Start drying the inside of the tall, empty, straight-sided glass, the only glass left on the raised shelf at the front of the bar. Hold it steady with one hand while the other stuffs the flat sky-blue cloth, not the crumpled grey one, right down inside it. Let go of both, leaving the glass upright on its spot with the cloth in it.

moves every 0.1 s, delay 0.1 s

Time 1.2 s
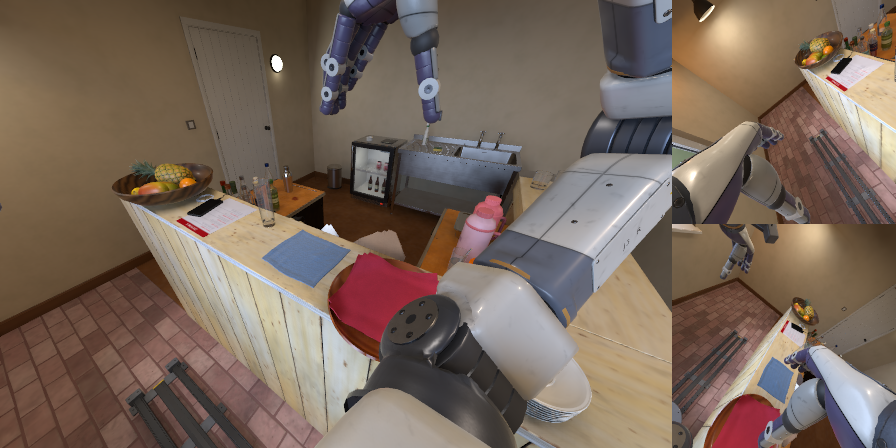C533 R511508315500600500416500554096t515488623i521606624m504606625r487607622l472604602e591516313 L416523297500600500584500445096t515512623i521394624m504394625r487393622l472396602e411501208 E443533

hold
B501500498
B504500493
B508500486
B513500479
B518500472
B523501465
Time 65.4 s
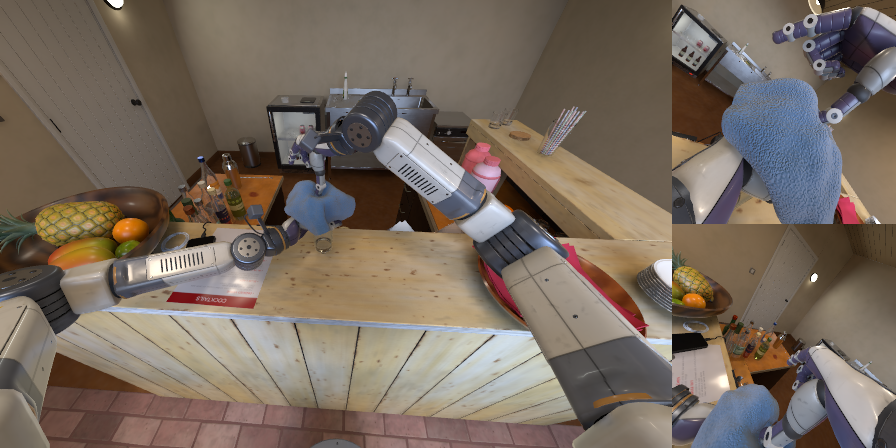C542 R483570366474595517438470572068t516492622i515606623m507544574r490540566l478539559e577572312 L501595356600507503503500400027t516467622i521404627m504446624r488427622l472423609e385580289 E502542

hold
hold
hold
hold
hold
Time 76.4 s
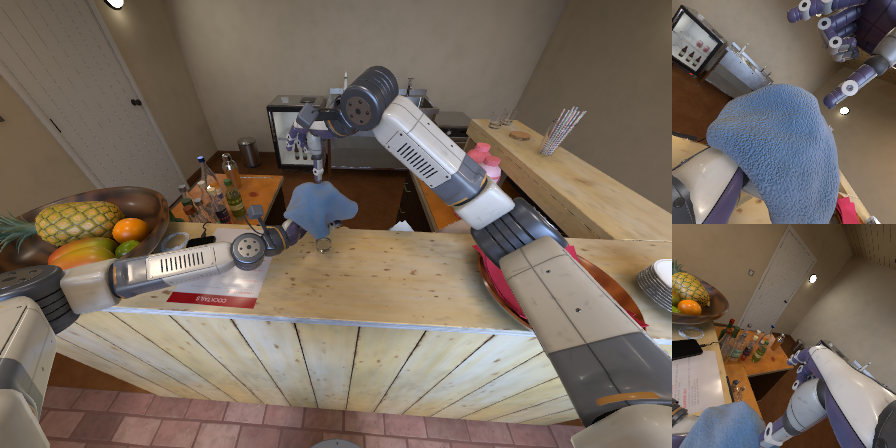C542 R482562369474595517438470572072t515488623i515606623m507544574r490540566l478539559e574567313 L501595356600507503503500400027t516467622i521404627m504446624r488427622l472423609e385580289 E502542

R494511514
R497513506
R501513497
R504511493
R504513491
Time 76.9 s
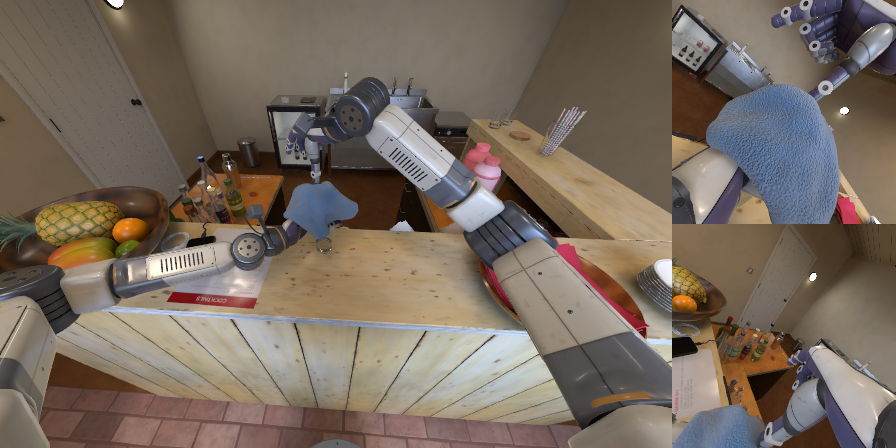C542 R480567373474595517438470573072t515488623i515606623m507544574r490540566l478539559e572569313 L501595356600507503503500400027t516467622i521404627m504446624r488427622l472423609e385580289 E502542

R503516492
R502523494
R502529496
R501532497
R501531498
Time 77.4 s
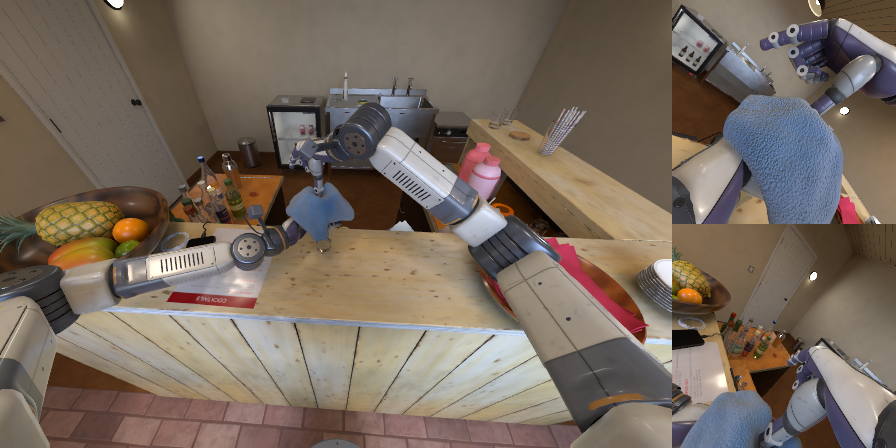C542 R482576369474595517438470573072t515488623i515606623m507544574r490540566l478539559e576576311 L501595356600507503503500400027t516467622i521404627m504446624r488427622l472423609e385580289 E502542

R501527498
R501522499
R500517499e505508496
R500515500t500499500e504505497
R500509500
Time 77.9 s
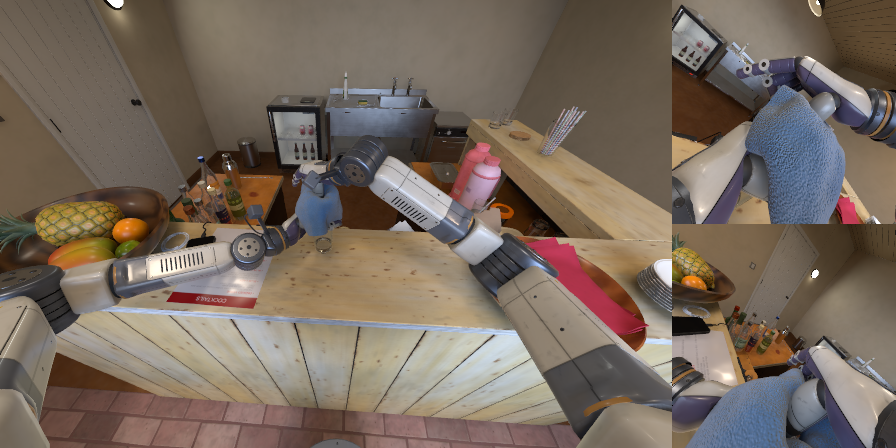C542 R482588368474595517438470573072t515488623i515606623m507544574r490540566l478539559e578583309 L501595356600507503503500400027t516467622i521404627m504446624r488427622l472423609e385580289 E502542

hold
Rt501501500
hold
hold
Rt500502501
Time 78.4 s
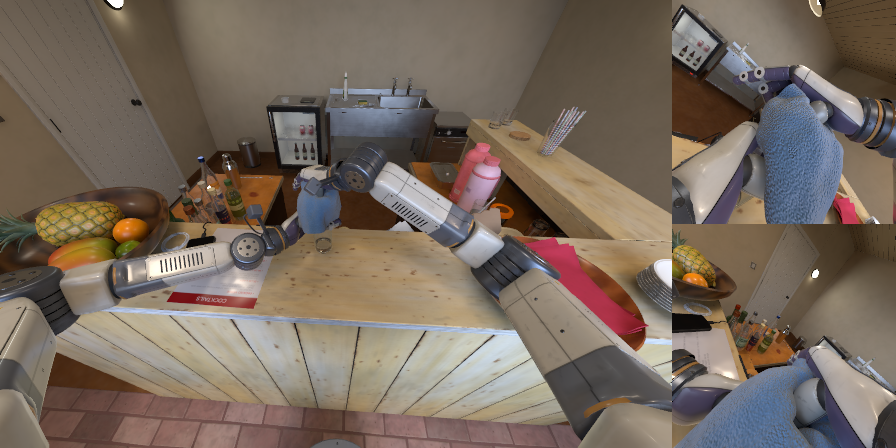C542 R482591368473595517438470573073t515486622i515606623m507544574r490540566l478539559e579584308 L501595356600506503503500400027t516467622i521404627m504446624r488427622l472423609e385581289 E502542

hold
Rt500502501
hold
hold
hold
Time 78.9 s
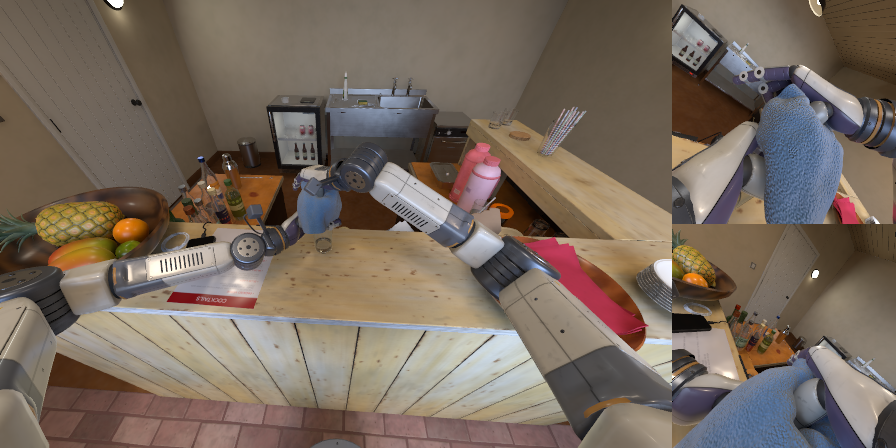C542 R482590368473595517438470573071t515489623i515606623m507544574r490540566l478539559e579584308 L501595356600506503503500400027t516467622i521404627m504446624r488427622l472424609e385581289 E502542

hold
Rt500499500
hold
hold
hold
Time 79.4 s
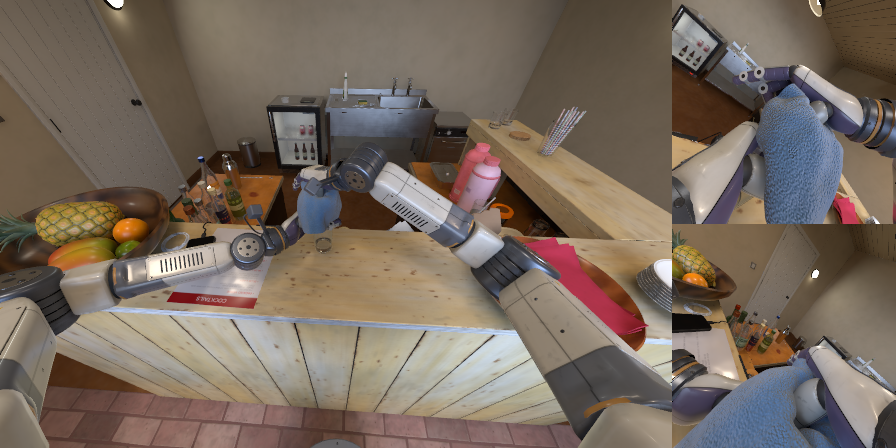C542 R482590368473595517438470573072t515488623i515606623m507544574r490540566l478539559e579584308 L501595356600506503503500400027t516467622i521404627m504446624r488427622l472424609e385581289 E502542

hold
hold
Rt499501500
hold
hold
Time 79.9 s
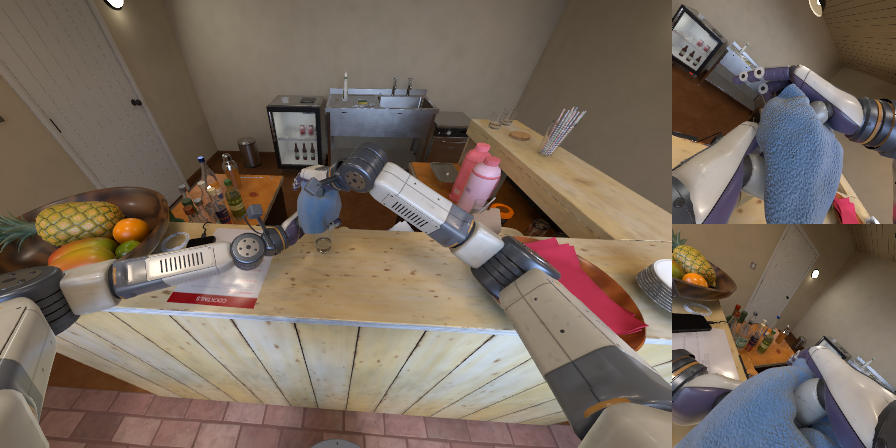C542 R482591368473595517438470572073t515487623i515606623m507544574r490540566l478539559e579584308 L501595356600506503503500400027t516467622i521404627m504446624r488427622l472424609e385581289 E502542

hold
hold
Rt501502500
hold
hold
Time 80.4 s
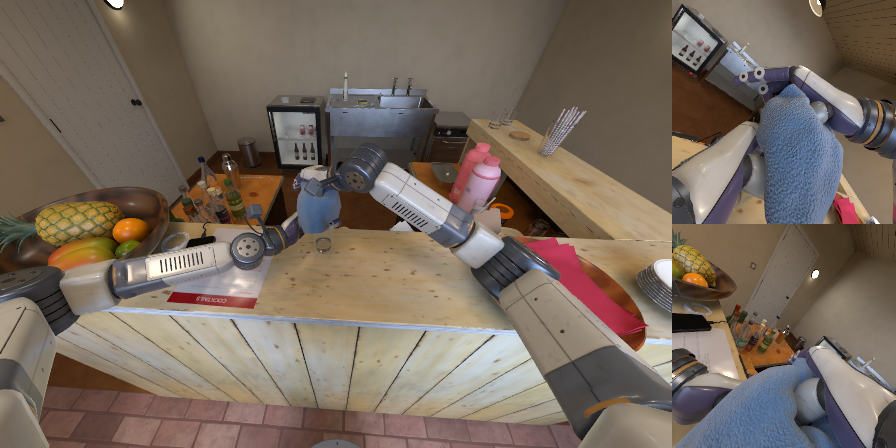C542 R482591368473595517438470572073t514487622i515606623m507544574r490540566l478539559e579584308 L501595356600506503503500400027t516467622i521404627m504446624r488427622l472424609e385581289 E502542

hold
R499500501499500500500t501500500
Rt500498499
Rt500496498
hold
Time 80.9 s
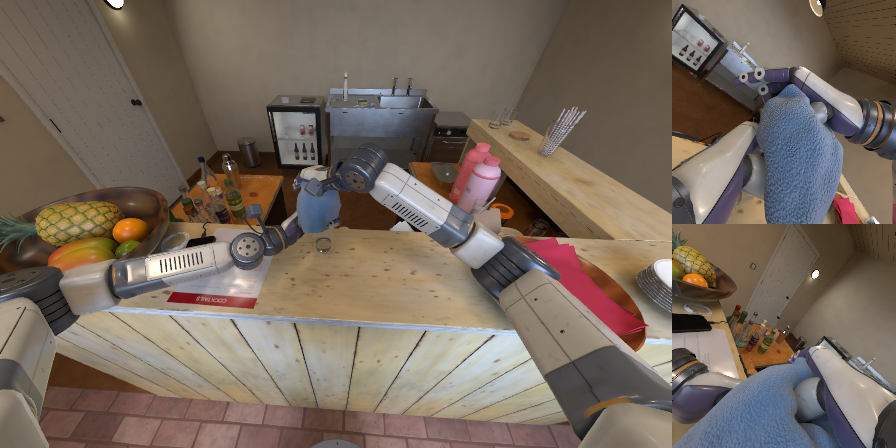C542 R482591368473595517438470572073t515487622i515606623m507544574r490540566l478539559e579584308 L501595356600506503503500400027t516467622i521404627m504446624r488427622l472424609e385581289 E502542

Rt500499500
hold
hold
R501501501t499501500
R502501502
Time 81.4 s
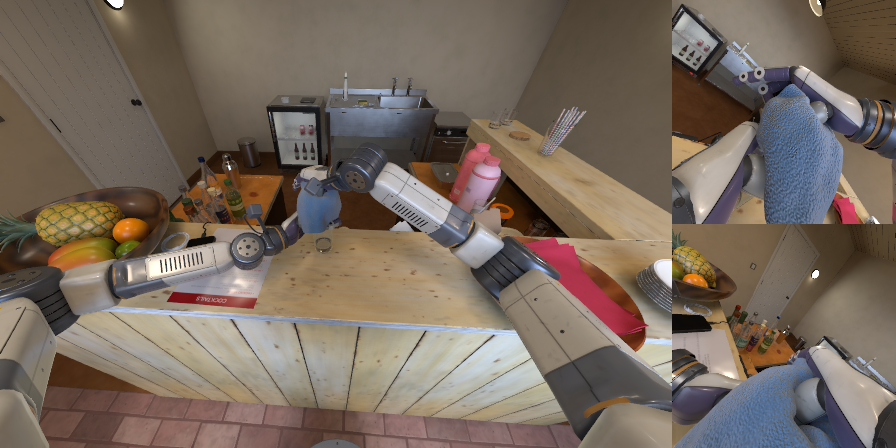C542 R482591368473595517438470572076t515484621i515606623m507544574r490540566l478539559e579584308 L501595356600506503503500400027t516467622i521404627m504446624r488427622l472424609e385581289 E502542

R502496503
R501489503
R500482503
R500479503
R500484502
